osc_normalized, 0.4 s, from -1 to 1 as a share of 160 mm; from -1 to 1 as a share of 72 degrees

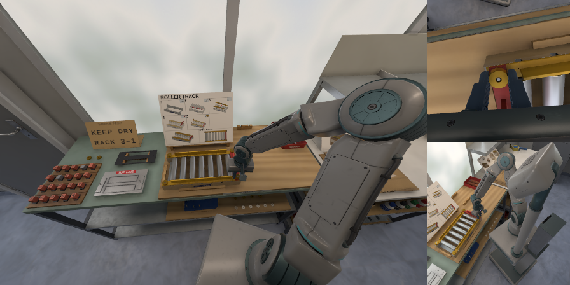R 370 170 93, 0 1 -100, -31 95 1, 23. Base. Head 18 48. Camera -2 175 735, 64 21 -74, 31 -95 0

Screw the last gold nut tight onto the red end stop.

[0.002, -0.003, -0.001, -0.002, 0.003, -0.337, 0.99, 0.000, 0.000, 0.000, 0.000, 0.000]
